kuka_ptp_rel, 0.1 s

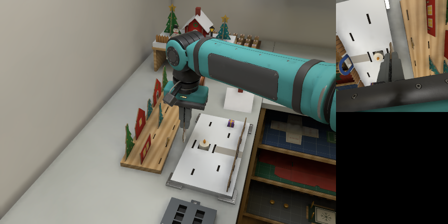R joints 3 -18 118 0 80 54, 466 -23 946, 1 0 -100, 85 53 1, 2. Camera -29 444 1497, 62 -51 -60, -64 -77 -1

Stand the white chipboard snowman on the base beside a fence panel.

PTP_REL {A1 1.11, A2 -2.10, A3 1.38, A4 -0.07, A5 0.86, A6 -0.45}
GRIP(0.4)
